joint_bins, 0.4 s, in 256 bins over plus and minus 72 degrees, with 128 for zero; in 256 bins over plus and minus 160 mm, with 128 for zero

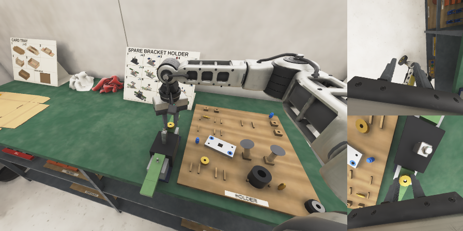R joints 89 35 -92 93 -91 87 -121, 475 -146 899, 0 0 -100, 3 100 0, 28. L joints 132 102 -114 119 -88 109 52, 287 443 979, 0 0 -100, 53 -85 0, 44. Torso joints 375. Base. Head -20 40. Camera 120 -29 1257, 72 -26 -65, -34 -94 0

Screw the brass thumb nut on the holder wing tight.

129 128 127 128 128 127 212 47 128 128 128 128 128 128 128 101 127 128 128 128 128 128
